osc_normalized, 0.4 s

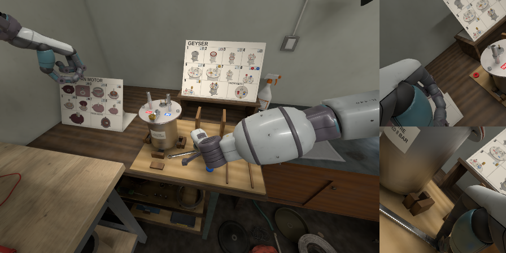R 707 64 40, 33 0 -94, 87 40 30, 0, tips 17 54 151, 25 64 155, 9 55 80. L 633 514 371, 0 0 -100, -98 19 0, 0, tips 24 -49 133, 29 -66 135, 9 -54 85. Base. Head 11 40. Camera 228 16 574, 76 14 -64, 19 -98 0

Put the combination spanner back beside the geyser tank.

[-0.138, -0.063, -0.009, 0.010, 0.009, -0.162, 0.99, 0.003, 0.010, -0.001, -0.005, -0.009, -0.004, 0.000, 0.000, 0.000, 0.000, 0.000, 0.000, 0.000, 0.000, 0.000, 1.00, 0.000, 0.000, 0.000, 0.000, 0.000, 0.000, 0.000, 0.000, 0.000, 0.000, 0.000, 0.000, 0.000, 0.000]
